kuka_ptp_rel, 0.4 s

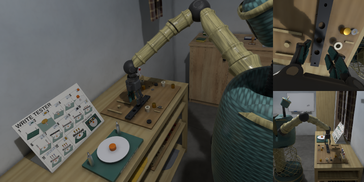R joints 132 34 34 107 -61 -57 -37, 726 -219 98, 0 1 -100, -99 11 0, 56. Torso joints 539. Base. Camera 105 595 794, 51 -68 -53, -84 -52 -13

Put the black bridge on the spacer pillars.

PTP_REL {A1 -1.48, A2 1.58, A3 -0.15, A4 -0.38, A5 -1.76, A6 -0.06, A7 -6.36}
SET_torso({t1 0.9})
